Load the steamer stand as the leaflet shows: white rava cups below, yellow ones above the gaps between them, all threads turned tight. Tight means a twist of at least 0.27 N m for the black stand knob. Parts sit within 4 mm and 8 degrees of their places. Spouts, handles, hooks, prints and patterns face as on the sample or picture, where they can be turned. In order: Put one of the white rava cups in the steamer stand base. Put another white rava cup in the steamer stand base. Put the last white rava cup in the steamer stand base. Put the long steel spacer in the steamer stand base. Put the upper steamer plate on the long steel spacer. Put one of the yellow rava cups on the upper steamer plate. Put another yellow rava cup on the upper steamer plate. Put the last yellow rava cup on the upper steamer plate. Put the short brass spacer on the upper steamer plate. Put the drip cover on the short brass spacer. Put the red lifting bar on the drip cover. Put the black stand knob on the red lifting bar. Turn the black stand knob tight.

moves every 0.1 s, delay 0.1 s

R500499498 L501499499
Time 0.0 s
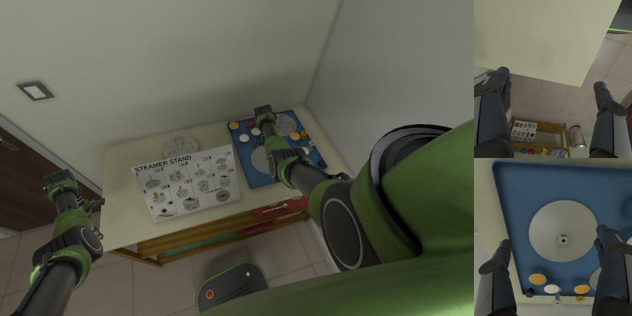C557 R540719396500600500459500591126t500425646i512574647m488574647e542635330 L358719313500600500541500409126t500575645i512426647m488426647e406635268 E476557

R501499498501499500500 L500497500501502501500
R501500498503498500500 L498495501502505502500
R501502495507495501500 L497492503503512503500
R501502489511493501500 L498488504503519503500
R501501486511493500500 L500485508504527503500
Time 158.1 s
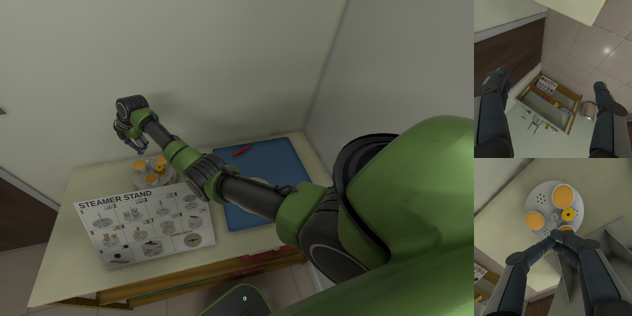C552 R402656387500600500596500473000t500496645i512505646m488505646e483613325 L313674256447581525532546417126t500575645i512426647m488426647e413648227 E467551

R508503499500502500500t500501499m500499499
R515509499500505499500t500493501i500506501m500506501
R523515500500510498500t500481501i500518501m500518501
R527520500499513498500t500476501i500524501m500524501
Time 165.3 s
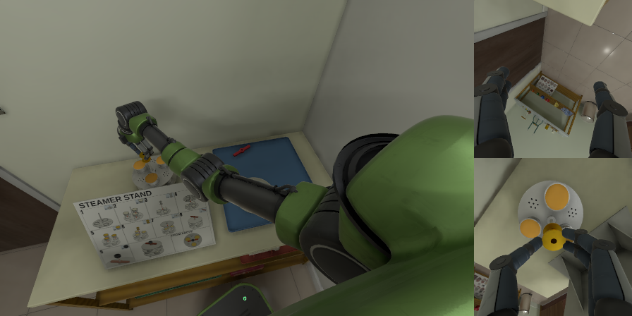C552 R403664388505600497591495459029t500476645i512522647m488522647e482612325 L313674256447581525532546417126t500575645i512426647m488426647e413648227 E467551

hold
R502501499
hold
hold
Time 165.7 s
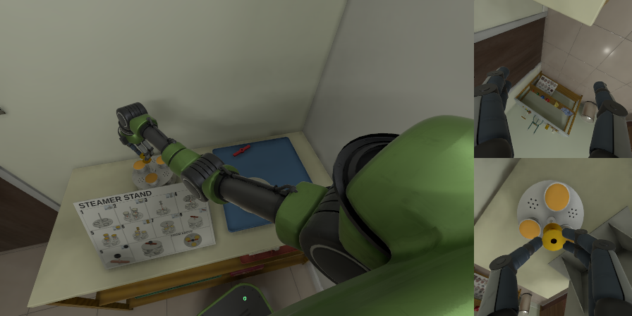C552 R403665388505600497591495459029t500476645i512522647m488522647e482612325 L313674256447581525532546417126t500575645i512426647m488426647e413648227 E467551

hold
R502505499
R502513499
R502522499
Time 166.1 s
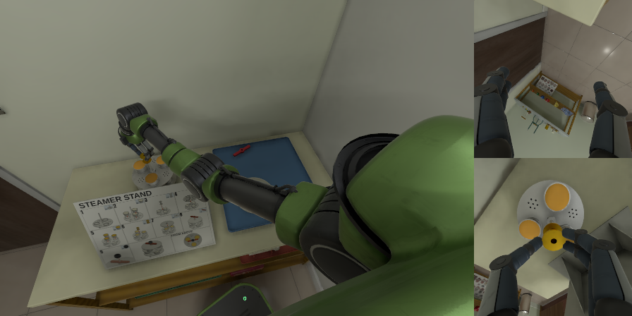C552 R403666388505600497591495459029t500476645i512522647m488522647e482612325 L313674256447581525532546417126t500575645i512426647m488426647e413648227 E467551

R502528499
R502532499
R502532499
R502528499
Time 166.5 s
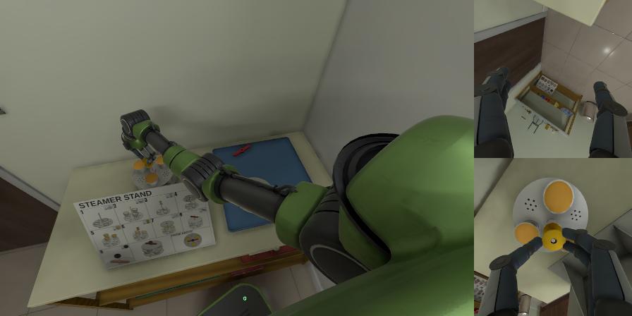C552 R403675388505600497591494459029t500476645i512522647m488522647e482612325 L313674256447581525532546417126t500575645i512426647m488426647e413648227 E467551

R502521499
R502515499
R502510499
hold
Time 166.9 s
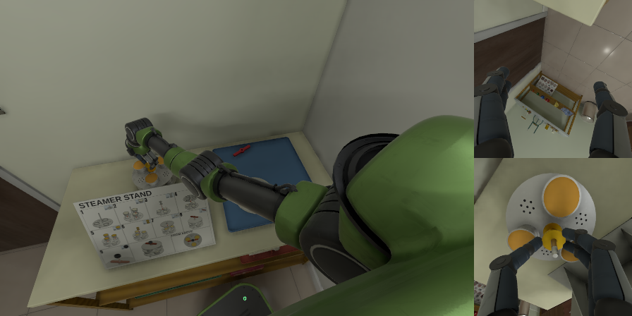C552 R403682388505600497591494459029t500476645i512522647m488522647e481610326 L313674256447581525532546417126t500575645i512426647m488426647e413648227 E467551

hold
hold
hold
R503499499t500504499m500495498
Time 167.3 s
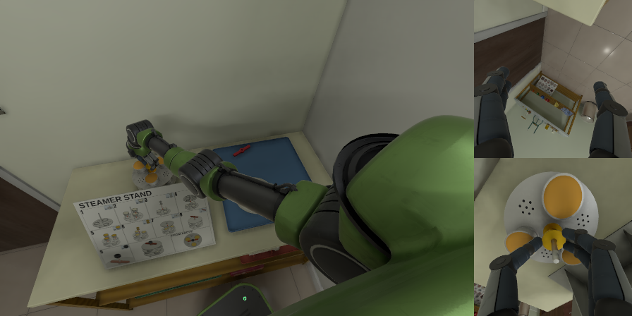C552 R403683388505600497591495459029t500476645i512522647m488522647e481610326 L313674256447581525532546417126t500575645i512426647m488426647e413648227 E467551

hold
Rt500502499i500498499m500497499
Rt500501500i500500501m500500501
R502499499t500499500i500502500m500502500
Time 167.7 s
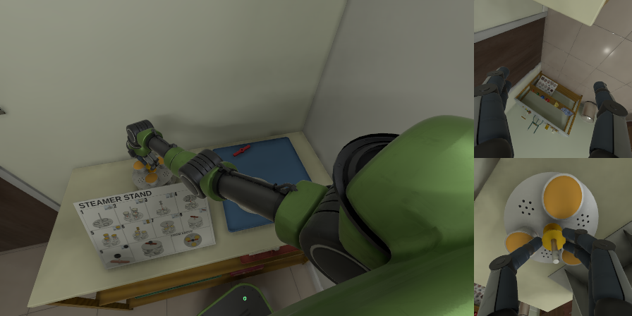C552 R403683388505600497591495459030t500475645i512522647m488522647e481610326 L313674256447581525532546417126t500575645i512426647m488426647e413648227 E467551

Rt500497500i500503500m500503500
Rt500496500i500504500m500504500
Ri500504500m500504500
Ri500504500m500504500
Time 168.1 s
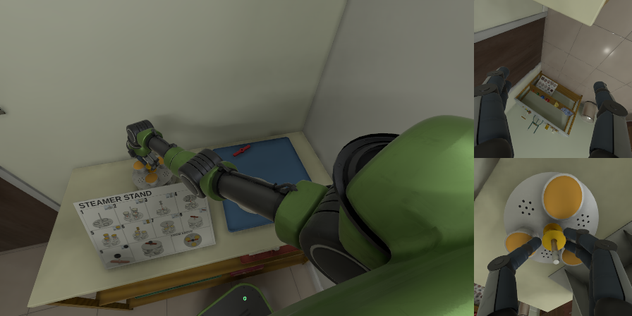C552 R403683388505600497591495459036t500472645i512525647m488525647e481609326 L313674256447581525532546417126t500575645i512426647m488426647e413648227 E467551

hold
hold
hold
Rm500500499
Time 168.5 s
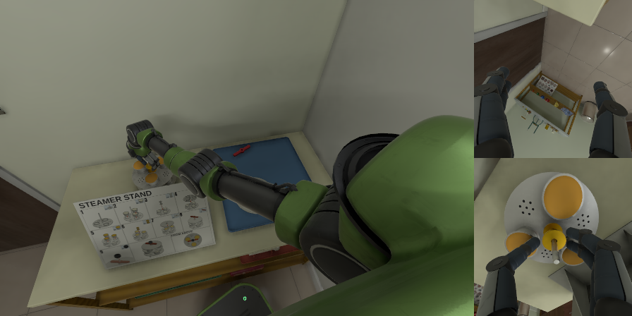C552 R403683388505600497591495459041t500471645i512529647m488529647e481609326 L313674256447581525532546417126t500575645i512426647m488426647e413648227 E467551

R503498498
hold
hold
hold
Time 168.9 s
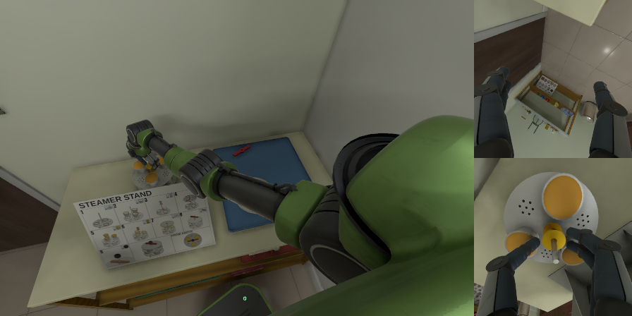C552 R403683388505600497591495459041t500471645i512529647m488529646e481610326 L313674256447581525532546417126t500575645i512426647m488426647e413648227 E467551

hold
R503491499
R503482499
R506468498
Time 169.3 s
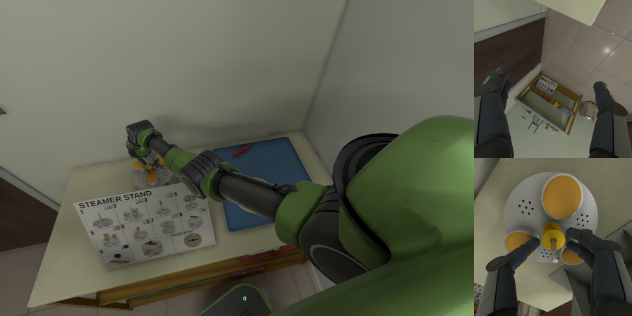C552 R403682388505600497591495459041t500471645i512529647m488529646e482611325 L313674256447581525532546417126t500575645i512426647m488426647e413648227 E467551

R512459497
R528457495
R547464491
R562478489500500500500
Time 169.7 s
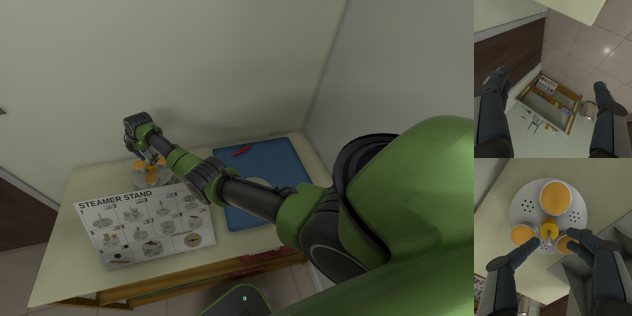C552 R407671387504600498591495459041t500471645i512529647m488529646e487620322 L313674256447581525532546417126t500575645i512426647m488426647e413648227 E467551

R571492487
R574505487
R574513487500500500500
R574518487
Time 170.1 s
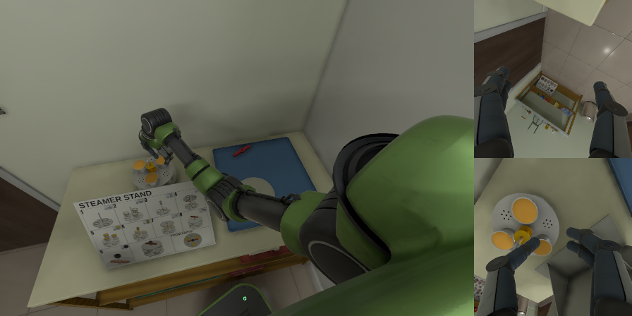C552 R428668384504600498591496459041t500471645i512529647m488529646e502636316 L313674256447581525532546417126t500575645i512426647m488426647e413648227 E467551

R573520487500499501500
R573520486
R573520487
R573521487500500500500
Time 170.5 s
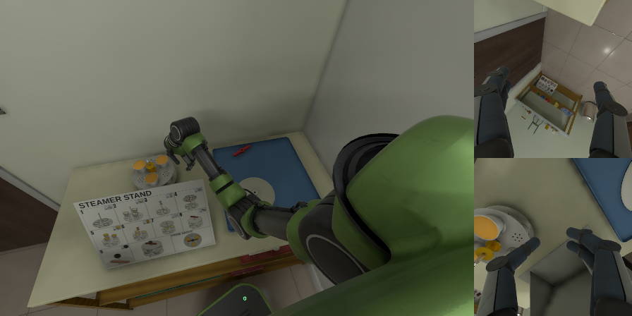C552 R447673380503600499591497459041t500471645i512529647m488529646e513644309 L313674256447581525532546417126t500575645i512426647m488426647e413648227 E467551

R572521487
R572521487500500501500
R572520487
R572520487
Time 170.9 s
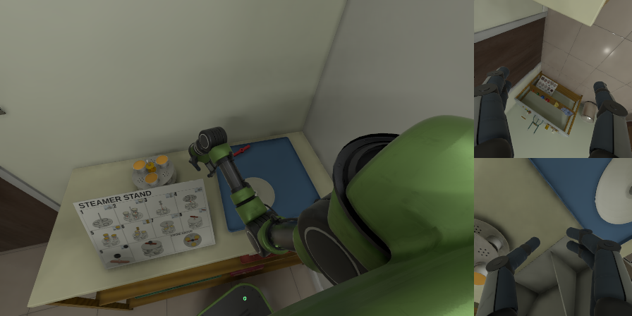C552 R470680377502600499591498459041t500471645i512529647m488529646e526652300 L312674256447581525532546417126t500575645i512426647m488426647e412648227 E467551

R572520487501500500500
R571521487501500500500
R571521487
R570522487
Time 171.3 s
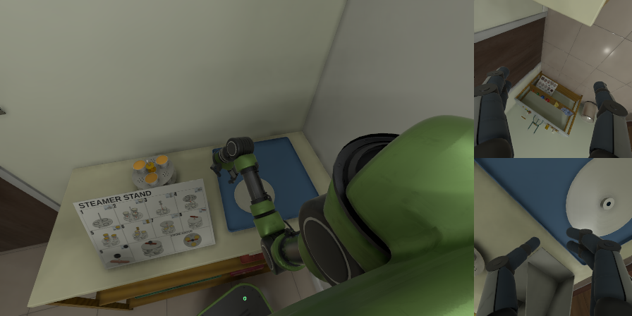C552 R494687373501600500591499459041t500471645i512529647m488529646e538656286 L312674256447581525532546417126t500575645i512426647m488426647e412648227 E467551

R568524487500500501500
R562525488
R553525490
R538522493
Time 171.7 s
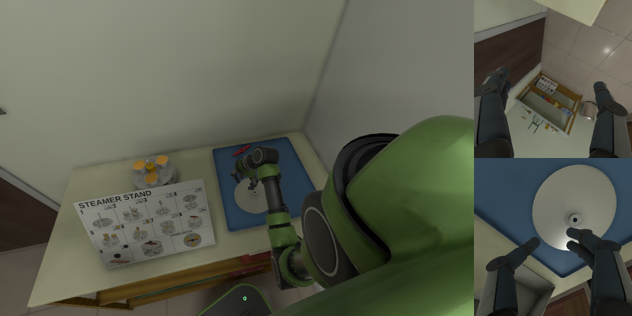C552 R515695369500600500591500459041t500471645i512529647m488529646e542657277 L312674257447581525532546417126t500575645i512426647m488426647e412648227 E467551

R524518495
R513512497
hold
hold
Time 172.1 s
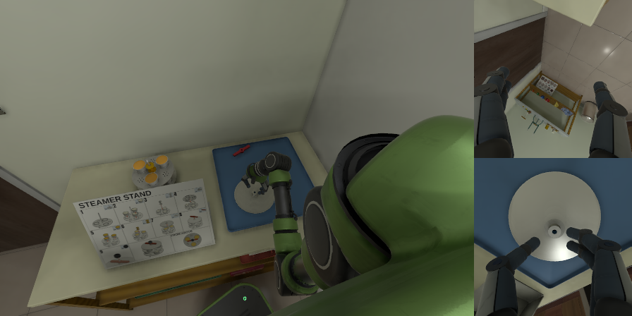C552 R522700368500600500591500459041t500471645i512529647m488529646e542657275 L312674257447581525532546417126t500575645i512426647m488426647e412648227 E467551

hold
hold
hold
hold
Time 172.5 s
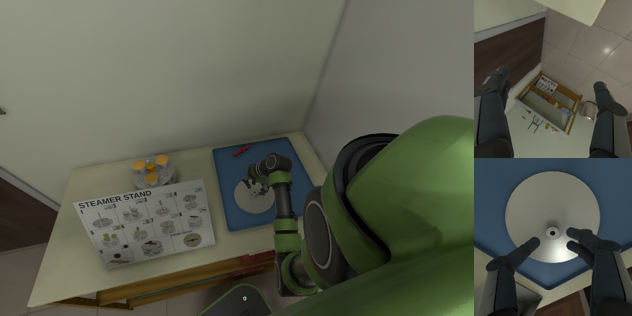C552 R523701368500600500591500459041t500471645i512529647m488529646e542657275 L312674257447581525532546417126t500575645i512426647m488426647e412648227 E467551

R500500500
R499500501
hold
hold
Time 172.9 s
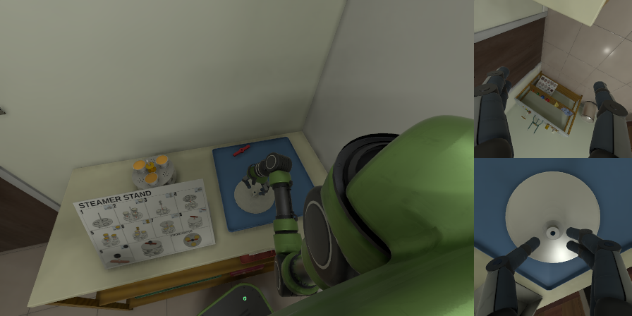C552 R523701368500600500591500459041t500471645i512529647m488529646e542657275 L312674257447581525532546417126t500575645i512426647m488426647e412648227 E467551

hold
hold
R500505500t500505500i500494499m500496500
R499511500501500500500
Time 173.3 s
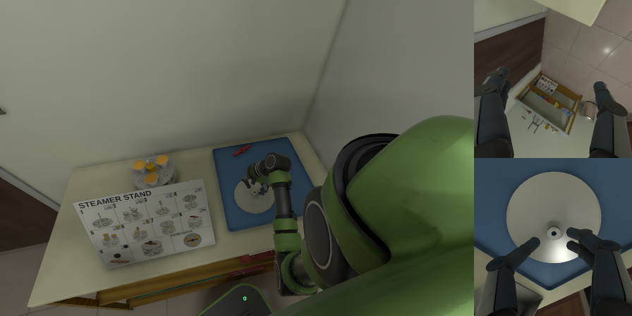C552 R522701368500600500591500459041t500471645i512529647m488529646e542657276 L312674257447581525532546417126t500575645i512426647m488426647e412648227 E467551

R499516500m500496500
R499518500t500504500i500496500m500496500
R500516499t500504500i500496500m500496500
R500512500t500504500i500496500m500496500
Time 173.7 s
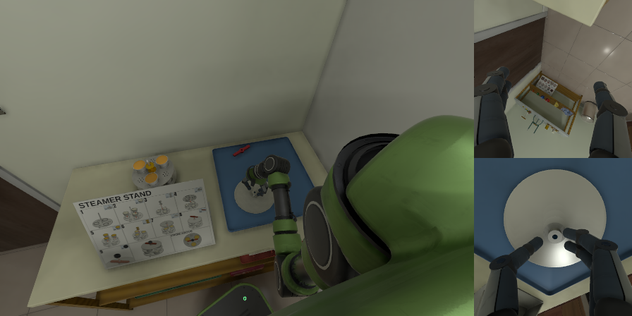C552 R522705368500600500591500459029t500477645i512522646m488524646e542657275 L312674257447581525532546417126t500575645i512426647m488426647e412648227 E467551

R501508499t500504500i500496500m500496500
Rt500504500i500496500m500496500
Rt500504500i500496500m500496500
Rt500504500i500496500m500496500
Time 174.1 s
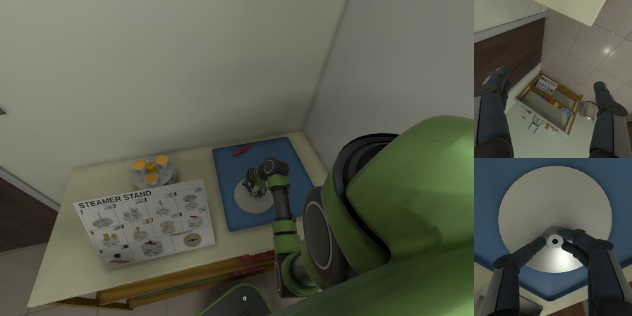C552 R522708368500600500591500459020t500482645i512518646m488519646e542657275 L312674257447581525532546417126t500575645i512426647m488426647e412648227 E467551

Rt500499500i500501500m500496500
Rt500504498i500498499m500498499
Rt500511495i500492497m500493497
Rt500517493i500488496m500489496
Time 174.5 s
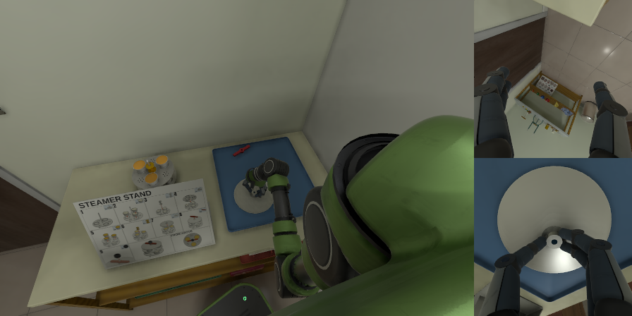C552 R522708368500600500591500459018t500482645i512517646m488517646e542657275 L312674257447581525532546417126t500575645i512426647m488426647e412648227 E467551

R500498500t500512495i500491497m500491497
R501493500t500511496i500491497
R499485500
R490477501
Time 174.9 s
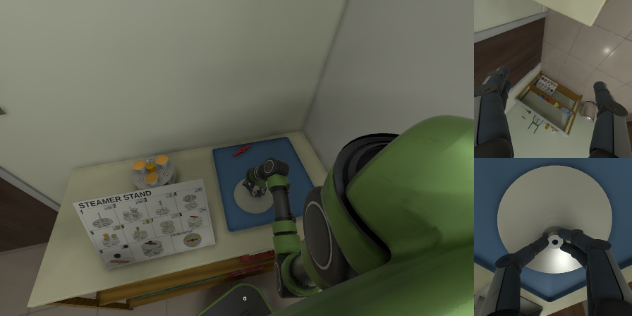C552 R522707368500600500591500459014t500485644i512516646m488517646e542657275 L312674257447581525532546417126t500575645i512426647m488426647e412648227 E467551

R477471503t500510496
R461467506t500511496i500490497m500490497
R447465508t500513495i500489496m500489496
R438466510t500515494i500487495m500487495
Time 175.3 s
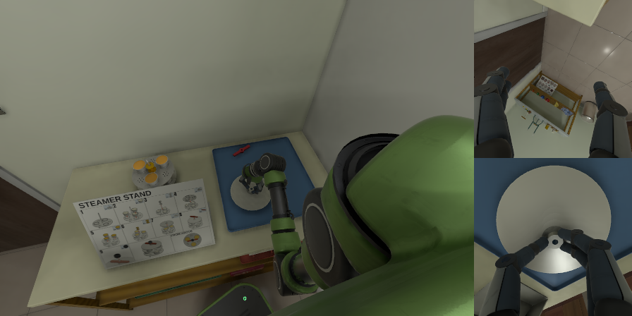C552 R514699369500600500591500459014t500485644i512516646m488517646e541657278 L312673257447581525532546417126t500575645i512426647m488426647e412648227 E467551

R433467511
R431469511t500516494i500486495m500486495
R430470511
R429471510500501501500
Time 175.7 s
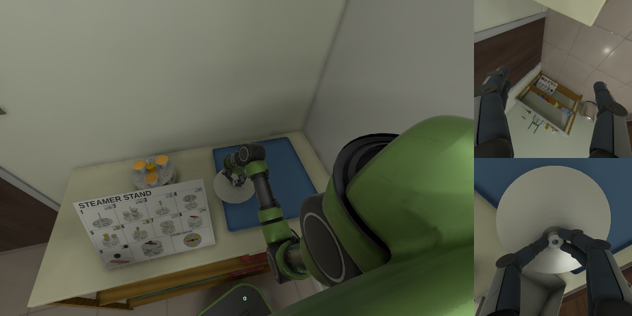C552 R493689373501600500591500459014t500486644i512516646m488517646e536656288 L312674257447581525532546417126t500575645i512426647m488426647e412648227 E467551

R429471511
R430471511
R430471511
R430471511
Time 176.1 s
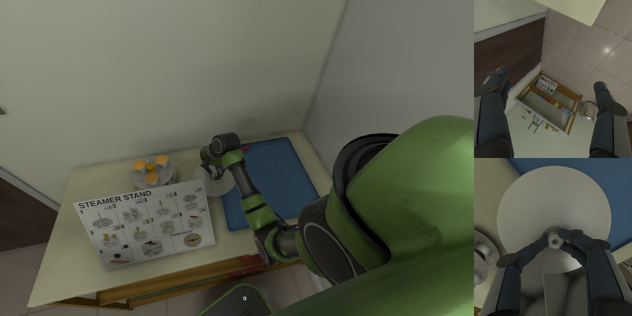C552 R471680377500600500591500459014t500485644i512516646m488517646e526652299 L312674256447581525532546417126t500575645i512426647m488426647e412648227 E467551

R430470511
R430470511500501500500
R430470511
R430470511
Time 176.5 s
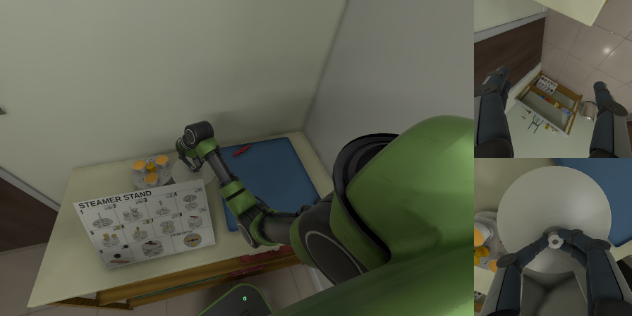C552 R449672380501600500591499458014t500486644i512516646m488517646e513644310 L312674256447581525532546417126t500575645i512426647m488426647e412648227 E467551

R430471511
R430472511
R430474511
R431480510501501501500
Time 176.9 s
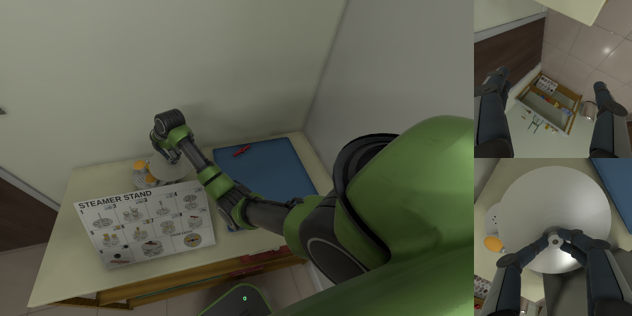C552 R427663384501600500591499458014t500486644i512516646m488517646e498632318 L313674256447581525532546417126t500575645i512426647m488426647e413648227 E467551

R435487510
R447499507
R462509506
R478516503
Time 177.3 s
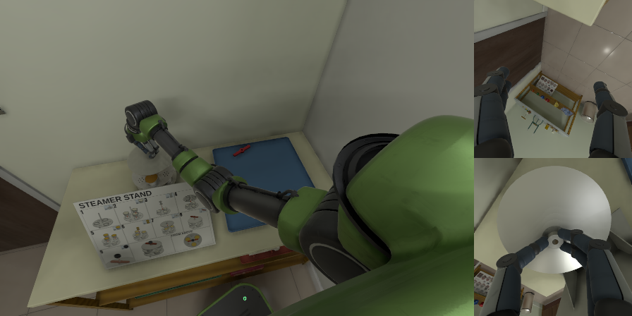C552 R407660387501600500590499457014t500485644i512516646m488517646e486618323 L313674256447581525532546417126t500575645i512426647m488426647e413648227 E467551

R491516502
R498512500
hold
hold
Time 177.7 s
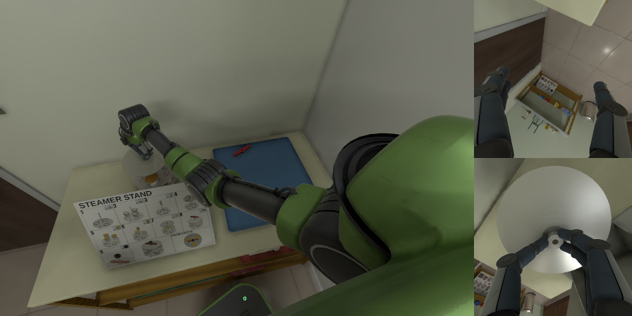C552 R403665388501600500590500457014t500486644i512516646m488517646e484616323 L313674256447581525532546417126t500575645i512426647m488426647e413648227 E467551

hold
hold
hold
hold
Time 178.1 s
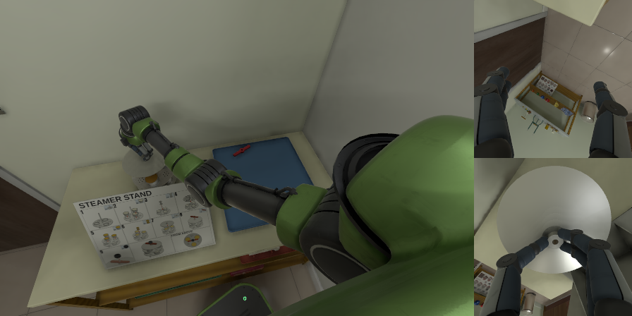C552 R403666388500600501590500457014t500486644i512516646m488517646e484616323 L313674256447581525532546417126t500575645i512426647m488426647e413648227 E467551

hold
R503498499
hold
hold
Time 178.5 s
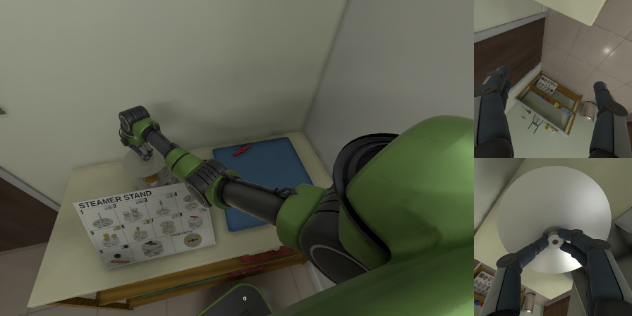C552 R403666388500600501590500457014t500486644i512516646m488517646e484617323 L313674256447581525532546417126t500575645i512426647m488426647e413648227 E467551

R502498500
hold
hold
hold
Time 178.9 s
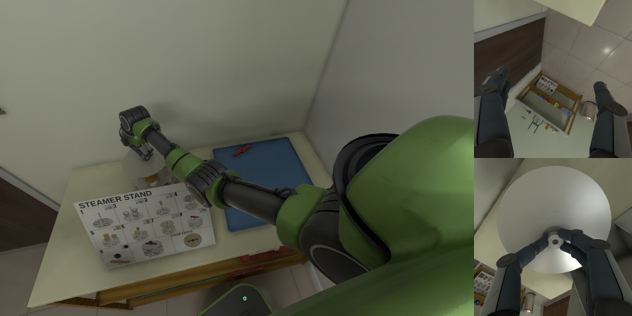C552 R403665388500600501590500457014t500486644i512516646m488517646e484617323 L313674256447581525532546417126t500575645i512426647m488426647e413648227 E467551

R501502500499500499500
R501505500499500498500
R501507500
R501507500
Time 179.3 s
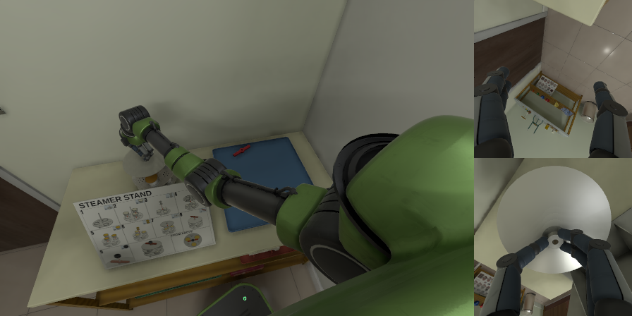C552 R403666388502600500590498457014t500486644i512516646m488517646e483615324 L313674256447581525532546417126t500575645i512426647m488426647e413648227 E467551

hold
R502503500
R502501499
hold
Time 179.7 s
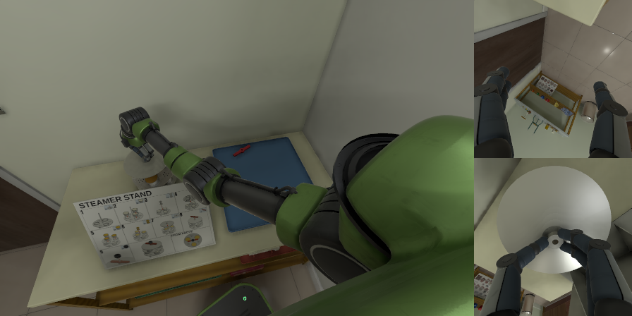C552 R403668388502600500590498457014t500486644i512516646m488517646e483615324 L313674256447581525532546417126t500575645i512426647m488426647e413648227 E467551

hold
Rt500514494i500486494m500485494
hold
hold
